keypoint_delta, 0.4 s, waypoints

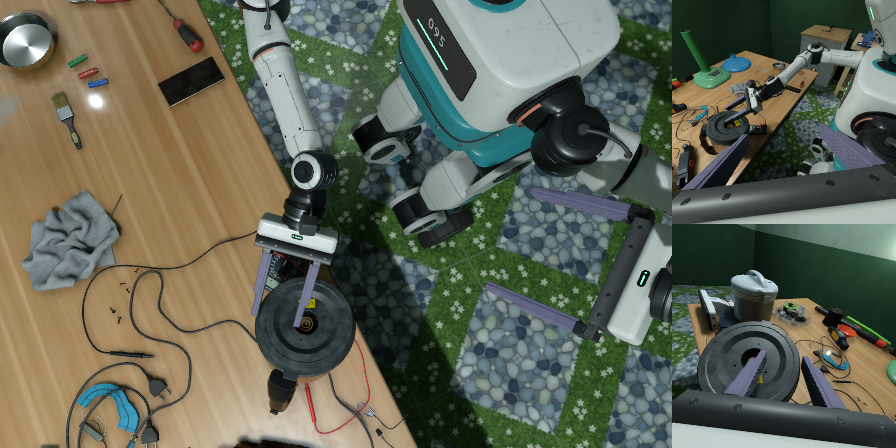R -98 869 26, -26 47 -84, -96 -10 24, 64. L 244 633 110, -65 63 42, 45 -13 88, 128. Camera 1132, 0 98 21, 100 0 0

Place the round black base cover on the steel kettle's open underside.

R503505509481484497512484490 L500500500
